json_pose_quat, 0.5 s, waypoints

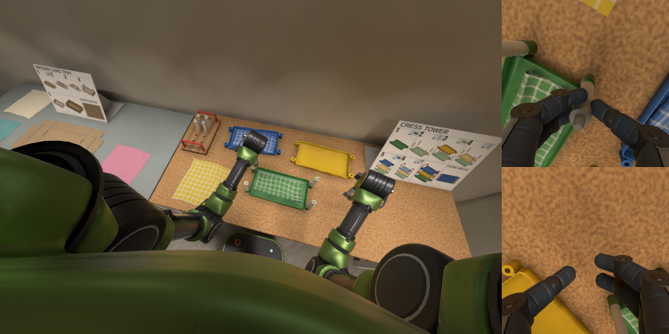R 437 -371 122, 1 0 -100, -82 57 0, 20, tips 0 -19 145, 12 18 146, -12 18 146. L 503 98 109, -10 -3 -99, 94 34 -10, 6, tips 0 13 144, 12 -6 146, -12 -15 146. Base. Camera 95 13 846, 45 10 -89, 22 -97 0
{"right": {"position": [0.437, -0.371, 0.122], "rotation": [0.003, -0.462, 0.887, 0.000], "gripper": 0.020, "thumb": [0.000, -0.019, 0.145], "index": [0.012, 0.018, 0.146], "middle": [-0.012, 0.018, 0.146]}, "left": {"position": [0.503, 0.098, 0.109], "rotation": [0.030, -0.575, -0.817, 0.040], "gripper": 0.006, "thumb": [0.000, 0.013, 0.144], "index": [0.012, -0.006, 0.146], "middle": [-0.012, -0.015, 0.146]}, "base": [0.000, 0.000, 0.000]}

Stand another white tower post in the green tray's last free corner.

{"right": {"position": [0.437, -0.371, 0.123]}, "left": {"position": [0.503, 0.098, 0.101], "gripper": 0.000, "thumb": [0.000, -0.007, 0.135], "index": [0.012, 0.002, 0.142], "middle": [-0.012, 0.010, 0.133]}, "base": [0.000, -0.001, 0.000]}
